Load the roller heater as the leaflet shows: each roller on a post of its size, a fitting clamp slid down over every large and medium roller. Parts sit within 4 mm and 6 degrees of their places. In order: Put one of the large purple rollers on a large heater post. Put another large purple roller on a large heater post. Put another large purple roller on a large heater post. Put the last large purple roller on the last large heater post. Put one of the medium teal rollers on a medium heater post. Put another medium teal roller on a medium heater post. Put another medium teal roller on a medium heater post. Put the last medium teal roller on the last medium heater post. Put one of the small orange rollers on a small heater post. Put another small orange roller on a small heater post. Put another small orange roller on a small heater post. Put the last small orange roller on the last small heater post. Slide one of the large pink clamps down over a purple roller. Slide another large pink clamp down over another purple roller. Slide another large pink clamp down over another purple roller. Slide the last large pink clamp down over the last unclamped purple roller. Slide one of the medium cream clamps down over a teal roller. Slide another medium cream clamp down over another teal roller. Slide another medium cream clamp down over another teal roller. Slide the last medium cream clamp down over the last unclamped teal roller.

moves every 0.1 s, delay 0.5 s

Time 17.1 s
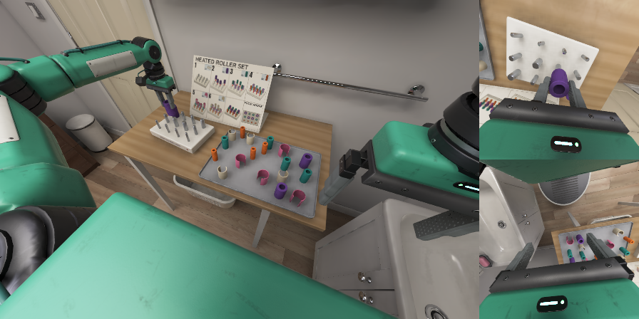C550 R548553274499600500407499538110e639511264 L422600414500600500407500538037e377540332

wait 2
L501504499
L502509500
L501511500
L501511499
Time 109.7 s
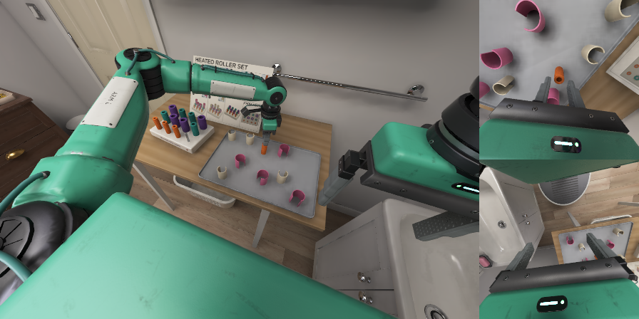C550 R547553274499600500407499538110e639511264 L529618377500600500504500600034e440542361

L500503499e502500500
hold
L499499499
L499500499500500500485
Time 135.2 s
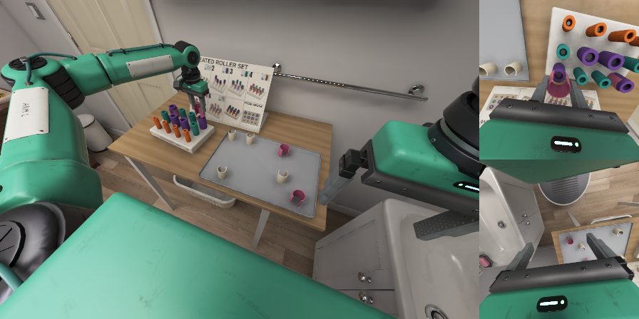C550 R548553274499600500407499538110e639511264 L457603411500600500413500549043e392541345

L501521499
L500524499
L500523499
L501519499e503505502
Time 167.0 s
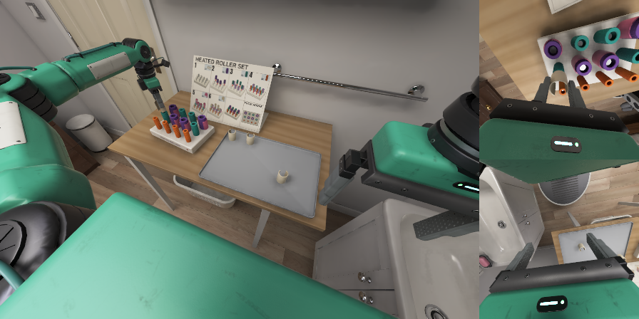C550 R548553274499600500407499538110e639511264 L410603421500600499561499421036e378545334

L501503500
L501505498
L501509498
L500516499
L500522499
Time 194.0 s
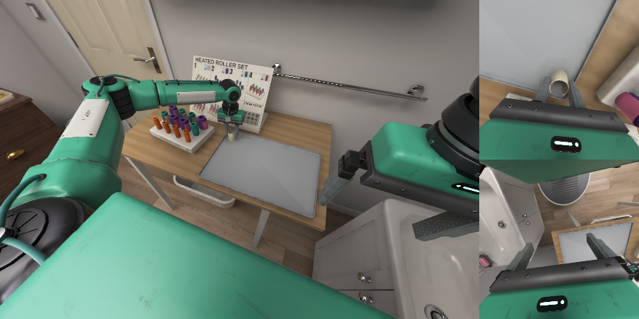C550 R547553274499600500407499538110e639511264 L493630401500600500403500522036e413556356

L495479499500526500500e498493499
L492479498501534500500
L490482497501539501500
L488482498500541501500
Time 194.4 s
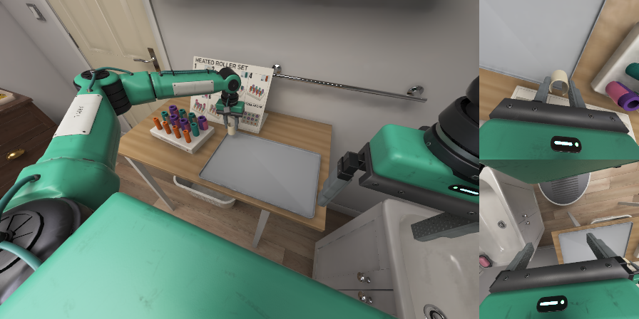C550 R547554274499600500407499538110e639511264 L492619401500600500403500526036e412552356

L486485499500542500500
L484486499500542500500e489497495
L482489498500542500500e488496494
L481491497500542500500e488498494
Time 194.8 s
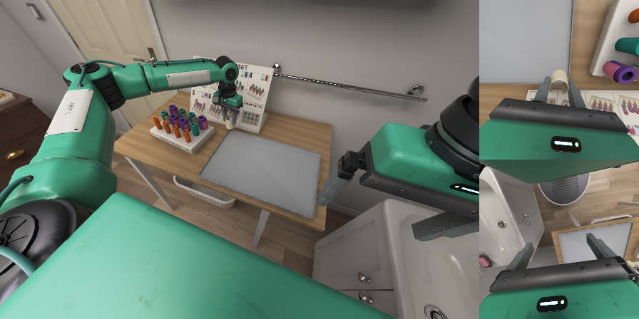C550 R547553274499600500407499538110e639511264 L490610401500600500419500559036e409547355

L481493497500542501500e487499493
L480494498501543501500e487500493
L480497498500543500500e487502493
L480497498500542500500e486502492
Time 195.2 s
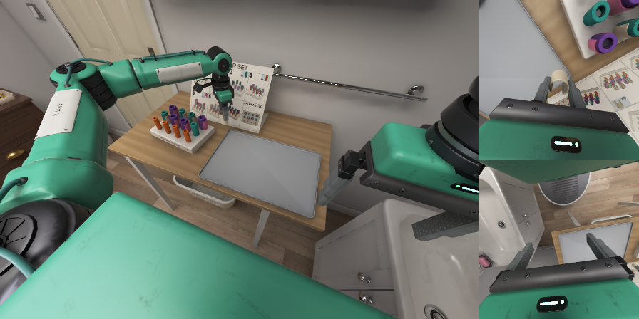C550 R547553274499600500407499538110e639511264 L484603400500600500477500597036e403546352

L479497498500542500500e488502493
L479497498500543500500e487503492
L480498498500543500500e488501492
L480498498501542500500
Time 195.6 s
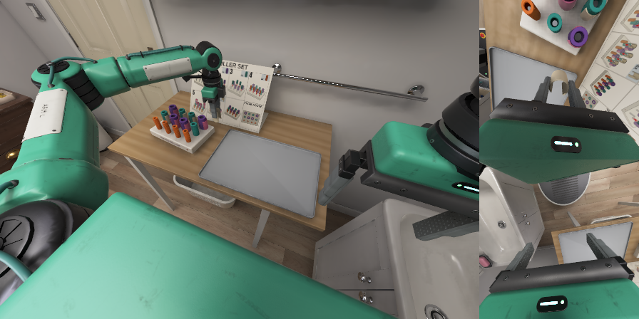C550 R548553274499600500407499538110e639511264 L476600400500600500531500595036e398545349

L480498498501541500500
L480499497500541500500
L480501497500537500500
L480502498500530500500
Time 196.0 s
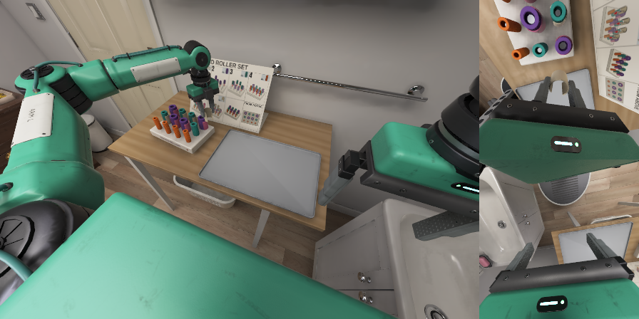C550 R548553274499600500407499538110e639511264 L466600399500600499586500551036e390546344

L482504498500522500500e490501492
L486507498501514500500e494500495
L492507498501508501500
hold
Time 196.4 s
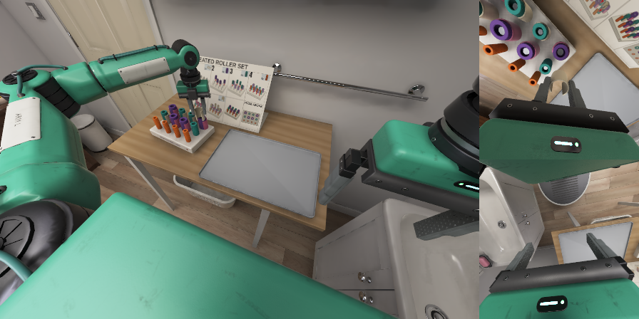C550 R548552274499600500407499538110e639511264 L457599399500600500600500493036e384548340

L500499499500501500500
hold
hold
L501501500
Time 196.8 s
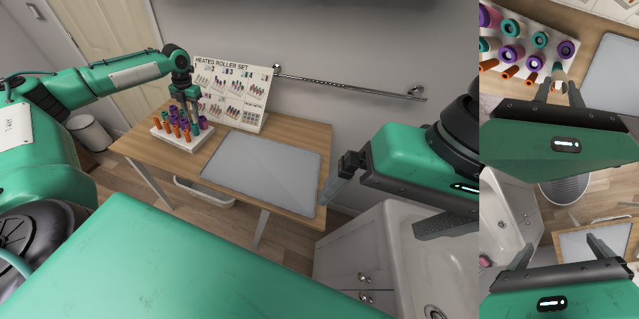C550 R548553274499600500407499538110e639511264 L451602399500600500594499466036e381549337

L502504501
L502505501
L501504500
L500506499
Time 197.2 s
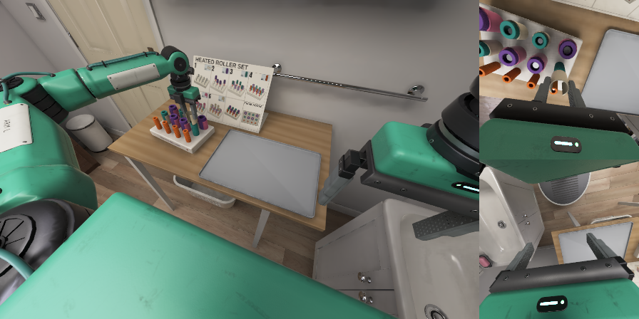C550 R548553274499600500407499538110e639511264 L450603399500600500593500463036e380549337

L500509498
L501516498
L501521499
L501524499
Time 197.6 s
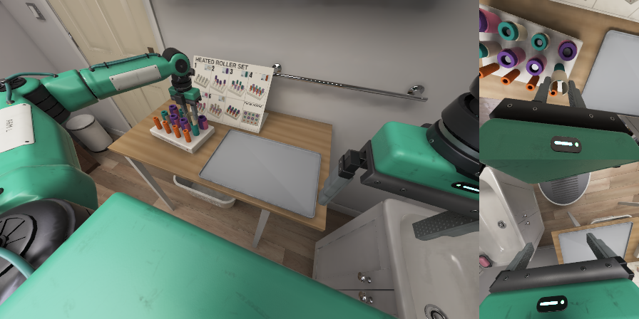C550 R548553274499600500407499538110e639511264 L450605399500600500593500463036e381549337

L500523499
L500519499
L500513499
L501507499
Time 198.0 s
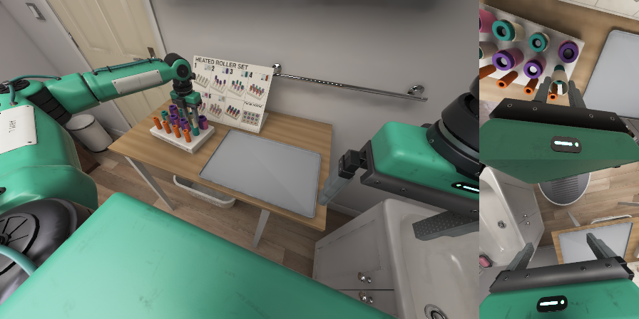C550 R548553274499600500407499538110e639511264 L450611399500600500593500463036e381551337

hold
hold
hold
L500499499
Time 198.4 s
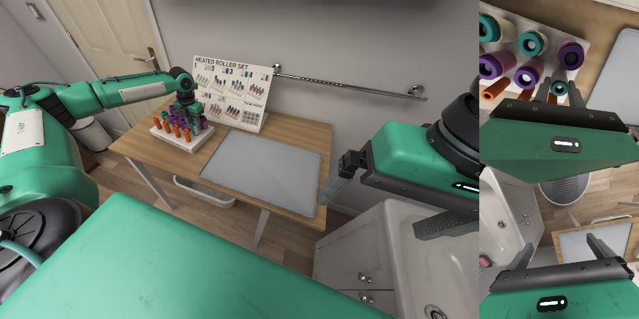C550 R548553274499600500407499538110e639511264 L450620399500600500593500463036e381554338

hold
hold
hold
hold
hold
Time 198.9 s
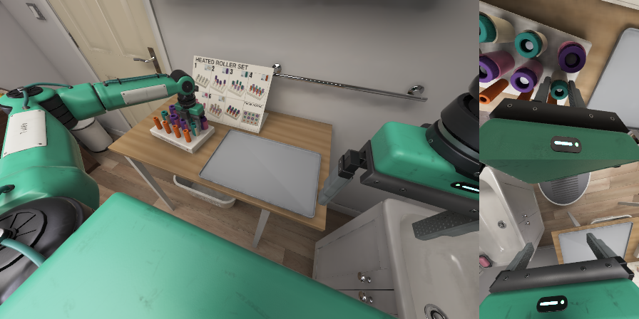C550 R548553274499600500407499538110e639511264 L450621400500600500593500463036e382554338

hold
hold
L501499499500500500511
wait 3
L500496498
L500491498
L500484499
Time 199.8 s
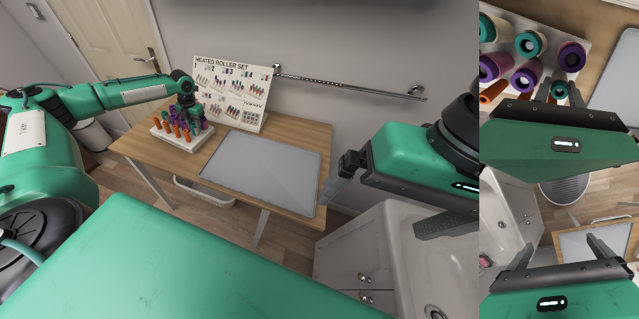C550 R548553274499600500407499538110e639511264 L450621399500600500593500463047e382554338

L501475499
L500466498
L498455498
L494446498
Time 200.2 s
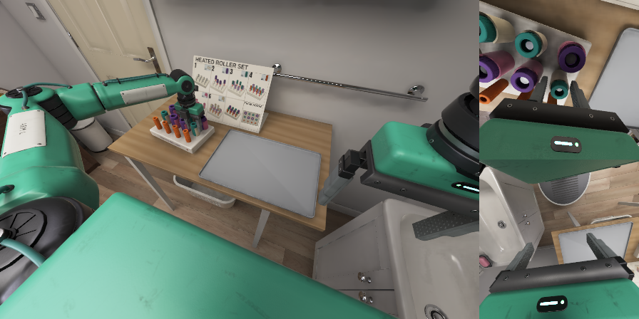C550 R548553274499600500407499538110e639511264 L450620399500600500593500463047e382554338

L486442499e497482496
L475447499
L461463500
L453479501
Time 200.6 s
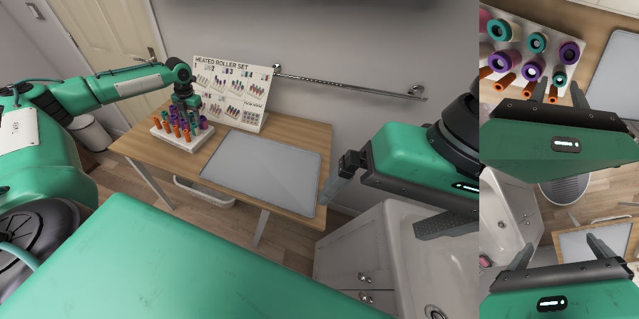C550 R548553274499600500407499538110e639511264 L450609399500600500593500463047e381552337

L460490501
L473495500
L488497499
hold
